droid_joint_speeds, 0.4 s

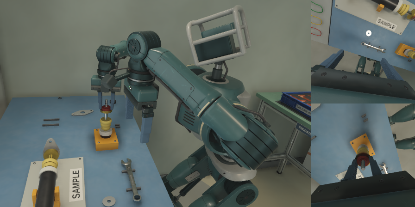R joints 116 19 -96 87 -66 94 -16, 447 -39 172, -1 -1 -100, -100 9 0, 34. L joints 142 60 -104 102 -57 114 -119, 359 307 286, 1 -1 -100, 26 -96 1, 110. Torso joints 250. Base. Camera 421 854 603, -17 -89 -41, -98 14 10

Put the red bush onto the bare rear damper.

[0.01, 0.00, 0.00, 0.00, 0.00, 0.00, 0.00, 0.51, 0.00, 0.00, 0.00, 0.00, 0.00, 0.00, 0.00, 0.00, 0.000, 0.000, 0.000, 0.000]
